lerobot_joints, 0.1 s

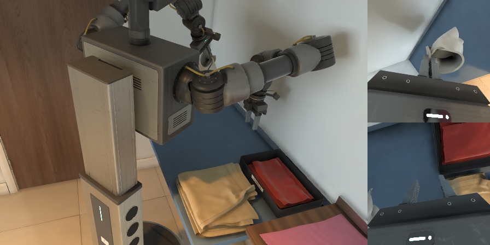R joints 107 33 -124 117 -62 2 21, 465 -251 192, 0 0 -100, -52 -85 0, 50. L joints 129 6 -109 118 -68 -6 105, 526 43 403, 57 -6 -82, -82 9 -57, 4. Torso joints 798. Base. Camera -611 -678 924, 67 49 -56, 62 -78 5
{"right_j1.pos": 107.3, "right_j2.pos": 33.0, "right_j3.pos": -124.0, "right_j4.pos": 116.9, "right_j5.pos": -62.2, "right_j6.pos": 2.4, "right_j7.pos": 21.5, "right_grip.pos": 46, "left_j1.pos": 129.2, "left_j2.pos": 6.1, "left_j3.pos": -109.1, "left_j4.pos": 118.0, "left_j5.pos": -68.3, "left_j6.pos": -5.8, "left_j7.pos": 105.2, "left_grip.pos": 4, "t1.pos": 798.2, "forward.pos": 0.0, "left.pos": 0.0, "turn_left.pos": 0.0}

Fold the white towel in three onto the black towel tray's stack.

{"right_j1.pos": 107.3, "right_j2.pos": 33.1, "right_j3.pos": -124.0, "right_j4.pos": 116.9, "right_j5.pos": -62.1, "right_j6.pos": 2.4, "right_j7.pos": 21.5, "right_grip.pos": 46, "left_j1.pos": 127.4, "left_j2.pos": 4.0, "left_j3.pos": -109.7, "left_j4.pos": 115.2, "left_j5.pos": -67.9, "left_j6.pos": -7.0, "left_j7.pos": 104.4, "left_grip.pos": 2, "t1.pos": 798.2, "forward.pos": 0.0, "left.pos": 0.0, "turn_left.pos": 0.0}
